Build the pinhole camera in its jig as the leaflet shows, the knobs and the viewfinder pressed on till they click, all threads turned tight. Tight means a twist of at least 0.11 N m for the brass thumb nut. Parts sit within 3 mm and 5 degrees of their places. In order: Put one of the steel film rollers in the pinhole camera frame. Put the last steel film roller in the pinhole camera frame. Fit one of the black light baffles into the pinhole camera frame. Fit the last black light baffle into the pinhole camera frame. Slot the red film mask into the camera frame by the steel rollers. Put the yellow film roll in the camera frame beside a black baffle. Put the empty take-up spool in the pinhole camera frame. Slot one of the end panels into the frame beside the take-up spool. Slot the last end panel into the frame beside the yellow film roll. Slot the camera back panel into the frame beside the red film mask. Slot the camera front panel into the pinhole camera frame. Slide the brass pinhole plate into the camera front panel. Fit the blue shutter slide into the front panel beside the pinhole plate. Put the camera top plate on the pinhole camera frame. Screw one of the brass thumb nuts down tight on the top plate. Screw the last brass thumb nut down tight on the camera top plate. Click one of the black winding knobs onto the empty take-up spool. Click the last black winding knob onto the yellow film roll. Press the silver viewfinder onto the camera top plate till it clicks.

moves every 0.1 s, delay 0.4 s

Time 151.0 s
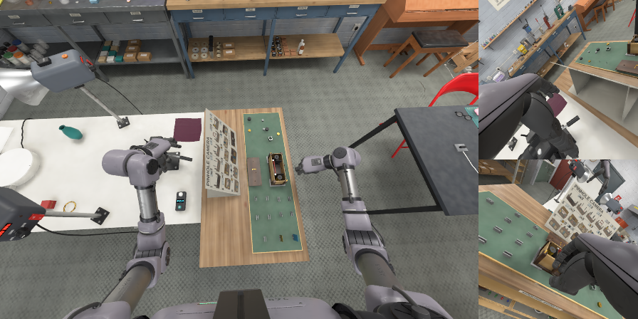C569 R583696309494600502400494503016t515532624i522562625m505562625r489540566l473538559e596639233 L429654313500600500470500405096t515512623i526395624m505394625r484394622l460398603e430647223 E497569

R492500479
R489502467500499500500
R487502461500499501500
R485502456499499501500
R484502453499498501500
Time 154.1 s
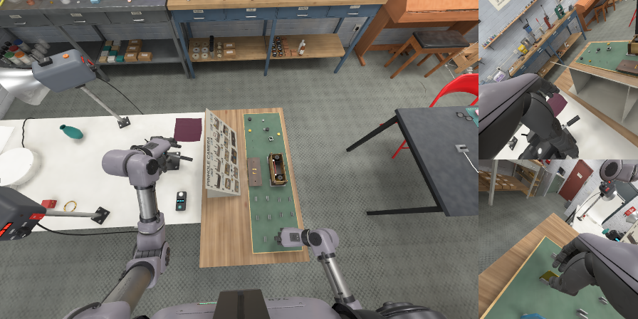C569 R554717230491600499400491496017t515531624i522563625m505563625r489540566l473538559e583634164 L430654313500600500470500405096t515512623i526395624m505394625r484394622l460398603e430647223 E497569

Rt500501500i500499500m500498500
Rt500505500i500495500m500495500
hold
Ri500495500m500495500
Rt500504500i500495500m500495500
Rt500504500i500495500m500495500
Rt500504500i500495500m500495500
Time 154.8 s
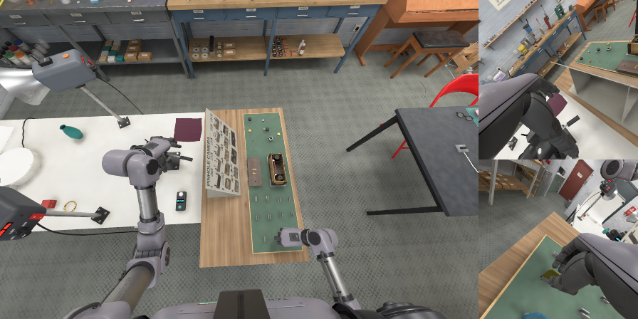C569 R554717230491600499400491496010t515534624i522560625m505559625r489540566l473538559e583634164 L430654313500600500470500405096t515512623i526395624m505394625r484394622l460398603e430647223 E497569

Rt500504500i500495500m500495500
R500498500t500502500i500497500m500499500
R500490500t500505499i500498499m500498499r500500499
R500480500t501509496i500497498m500497497r500500497l500500498
R500468500
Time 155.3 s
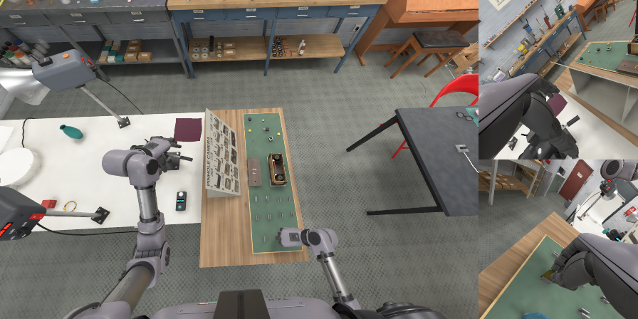C569 R554717230491600499400491496000t515538625i521554626m505553626r489540566l473538559e583634164 L430654313500600500470500405096t515512623i526395624m505394625r484394622l460398603e430647223 E497569

R501459501t501510497i500494498m500495498r500500497l500500497
R502455508r500500497
R502456518t501509498l500500498
R503471534r500500497l500500498
R505488547
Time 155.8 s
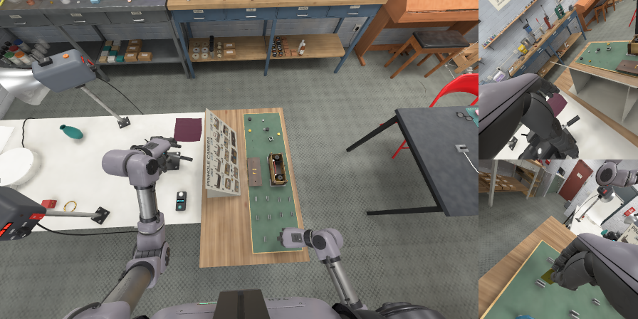C569 R554704230492600500400492496000t515540624i521553625m505553625r489540563l473538557e590629160 L430654313500600500470500405096t515512623i526395624m505394625r484394622l460398603e430647223 E497569

R505497554500500500500r500501497l500500498
R506499554
R506500553r500501497l500501498
R507500555501500499500
R506500555
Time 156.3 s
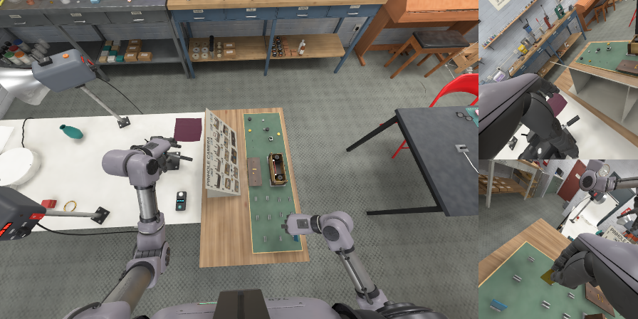C569 R557691249492600500400492496000t515540625i521553626m505552625r489540559l473538554e599633176 L430654314500600500470500405096t515512623i526395624m505394625r484394622l460398603e430647223 E497569

R506499554r500501499l500501499
R506499555500500499500
R506500555
R505500555r500501500l500501499
R506499554501500498500
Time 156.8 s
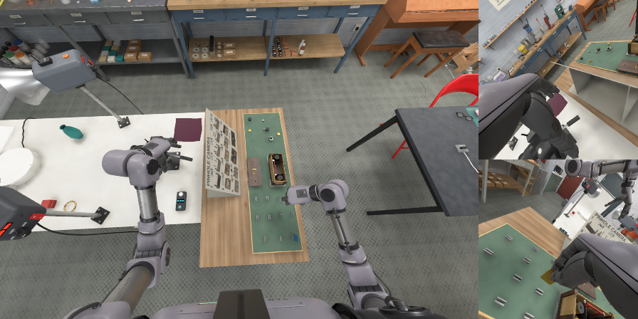C569 R560692278492600500400492495000t515540625i521553626m505552625r488541556l473539552e592644203 L430654313500600500470500405096t515512623i526395624m505394625r484394622l460398603e431648223 E497569

R506499553
R506501550
R505507542
R504514532
R502517518
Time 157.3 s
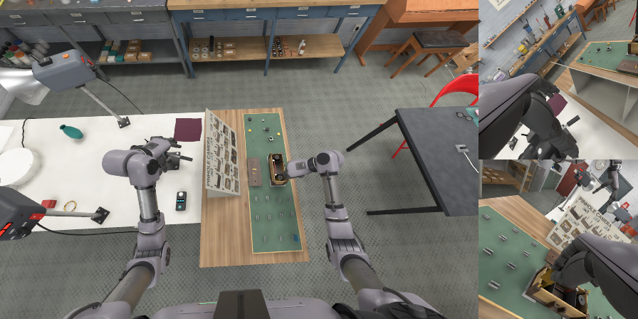C569 R564691307494600500400494495000t515540625i521553626m505552625r488543556l472540551e583644232 L430654313500600500470500405096t515512623i526395624m505394625r484394622l460398603e431648223 E497569

R501515507
R501509500
R500503500
hold
R500500500500499499500
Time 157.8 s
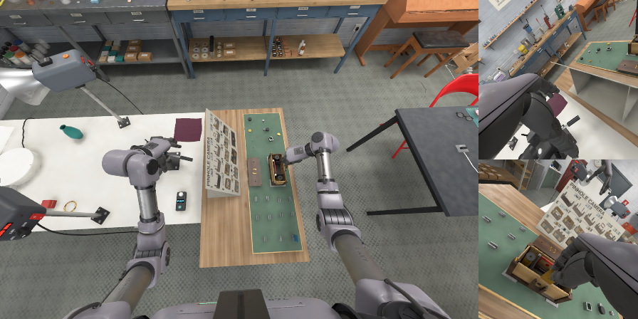C569 R565698322494600500400494495000t515540625i521553626m505552625r488543556l472540551e578639249 L430654313500600500470500405096t515512623i526395624m505394625r484394622l460398603e430648223 E497569

hold
R499500500500500500500
hold
R499501500500497501500
R497502500500495502500
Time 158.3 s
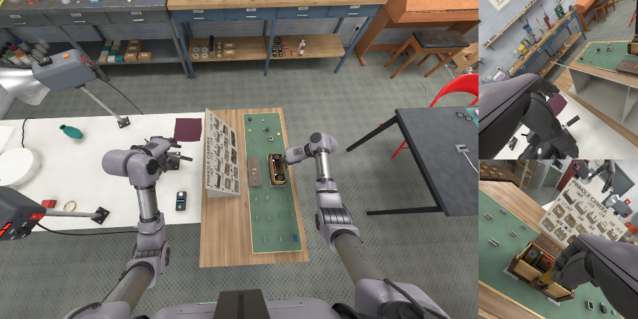C569 R565699322495600500400495494000t515540625i521553626m505552625r488543556l472540551e577639249 L430654313500600500470500405096t515512623i526395624m505394625r484394622l460398603e430647223 E497569

R497502500499496502500
R499503499
R501504500500500500500
R501504500
R500504500
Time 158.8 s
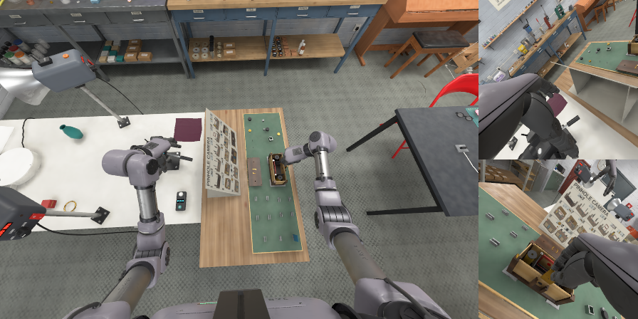C569 R564699322493600499401492490000t515540625i521553626m505552625r488543556l472540551e576638251 L430654313500600500470500405096t515512623i526395624m505394625r484394622l460398603e430647223 E497569

R500504500
R500505500
R500505500
R500505500
R500505500
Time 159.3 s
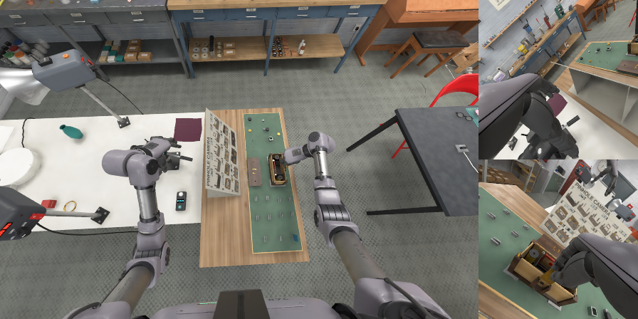C569 R564702322492600499401492490000t515540625i521553626m505552626r488543556l472540551e576637252 L430654313500600500470500405096t515512623i526395624m505394625r484394622l460398603e430647223 E497569

R500506500
R500505500
R500505500
R500505500
R500505500
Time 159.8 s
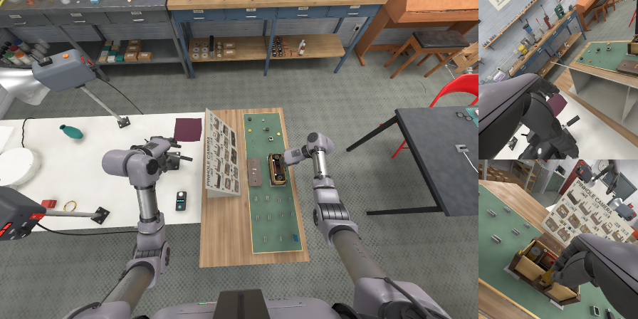C569 R564705321492600499401492490000t515540625i521553626m505552626r488543556l472540551e575637253 L430654313500600500470500405096t515512623i526395624m505394625r484394622l460398603e430647223 E497569

R500505500
hold
hold
hold
hold
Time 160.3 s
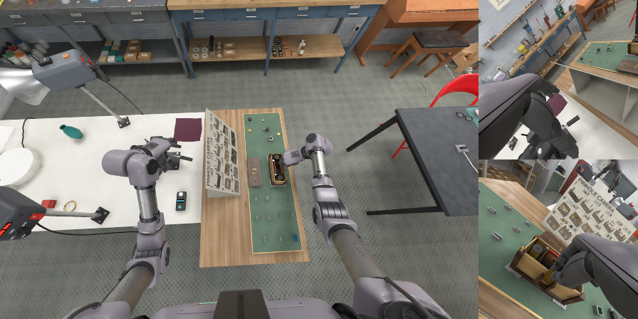C569 R565707321492600499401492490000t515540625i521553626m505552626r488543556l472540551e575636254 L430654313500600500470500405096t515512623i526395624m505394625r484394622l460398603e430647223 E497569

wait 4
Rt501505498i500497499m500498499
Rt500501500i500499500m500499500
Rt500499500i500501500m500501500
hold
Rt500499500i500501500m500502500
Ri500502500m500502500
Rt500496500i500505500m500505500
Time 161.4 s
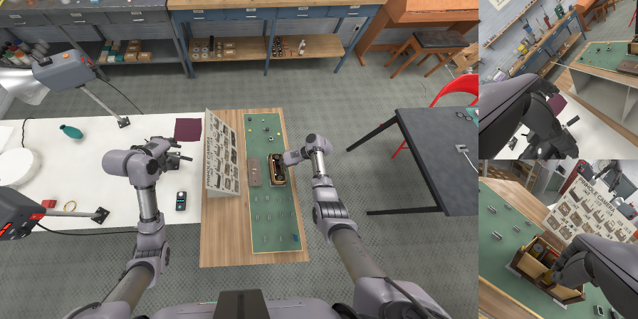C569 R565707321492600499401492490000t515539625i521553626m505552626r488543556l472540551e575636254 L430654313500600500470500405096t515512623i526395624m505394625r484394622l460398603e430647223 E497569

Rt500493500i501508500m500508500r500498504l500499504
Rt500493500i501508500m500508500r500499505l501498505
Rr500499505l501498506
Rr500499506l500499504
Rl500500503
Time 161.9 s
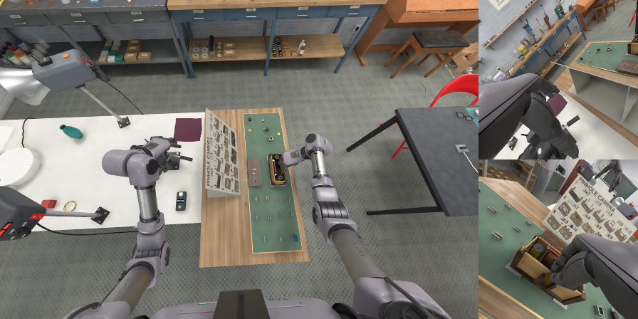C569 R565707321493600499401492490006t515536625i521557626m505556626r488543556l472540551e575636254 L430654313500600500470500405096t515512623i526395624m505394625r484394622l460398603e430647223 E497569

Rr500499504l500500502
hold
R500496500
R500487498
R501481491
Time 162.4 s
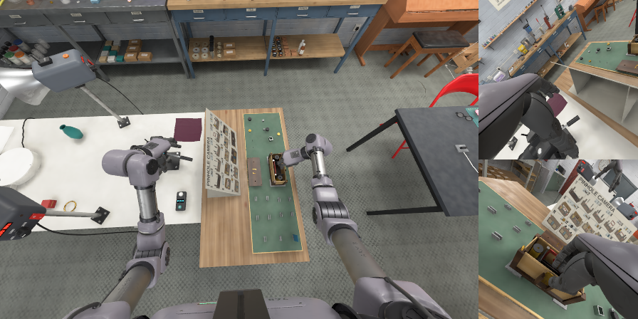C569 R565707321493600499401492490018t515530625i522564626m505563626r489540564l473538558e575636254 L430654313500600500470500405096t515512623i526395624m505394625r484394622l460398603e430647223 E497569

R502481479
R503486466
R504493454500499500500
R505498448
R504500447
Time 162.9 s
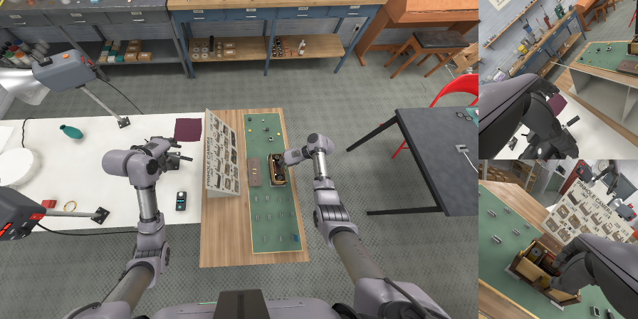C569 R565702319493600499401493490018t515530625i522564626m505563626r489540566l473538559e577640247 L430654314500600500470500405096t515512623i526395624m505394625r484394622l460398603e430647223 E497569

R504501447
R505501447499499500500
R505501448
R505501449
R505501449
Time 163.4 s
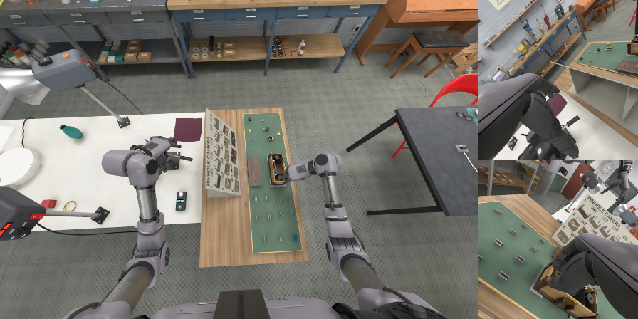C569 R566698294493600500401493489018t515530625i522564626m505563626r489540566l473538559e589645218 L430654314500600500470500405096t515512623i526395624m505394625r484394622l460398603e430647223 E497569

R505500448
R504500449500499500500
R504500449
R504501450
R505501450
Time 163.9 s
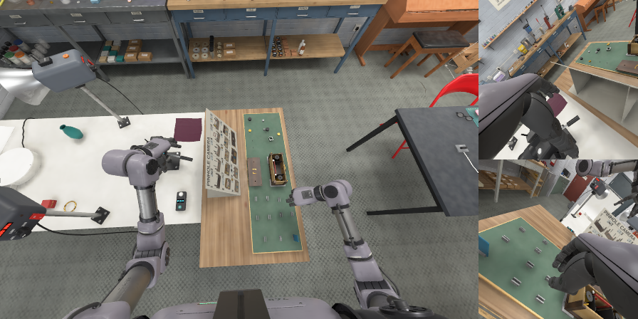C569 R569699266494600499401494488018t515530625i522564626m505563626r489540566l473538559e603636192 L430654313500600500470500405096t515512623i526395624m505394625r484394622l460398603e430647223 E497569

R504505454500499500500
R503513465
R501519479
R500518490
R500513497
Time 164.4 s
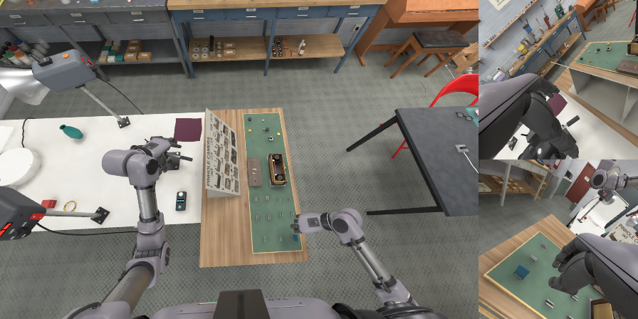C569 R571699239494600499401494487018t515530625i522564626m505563626r489540566l473538559e616618173 L430654313500600500470500405096t515512623i526395624m505394625r484394622l460398603e430647223 E497569

hold
hold
hold
R500500500
R500504500
